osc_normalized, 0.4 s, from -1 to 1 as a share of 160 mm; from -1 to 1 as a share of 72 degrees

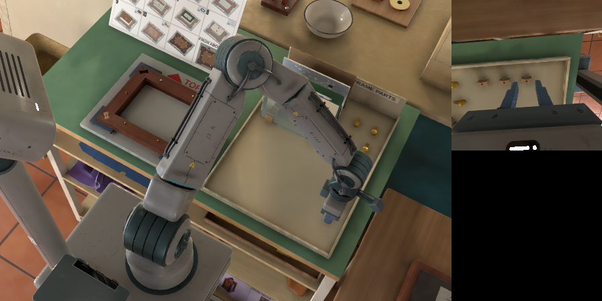R 399 -290 52, 0 0 -100, -100 0 0, 34. Base. Camera -280 -302 1319, 47 23 -85, 49 -87 4

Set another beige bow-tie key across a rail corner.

[0.001, -0.001, -0.063, 0.000, 0.000, 0.000, 0.38, 0.000, 0.000, 0.000]
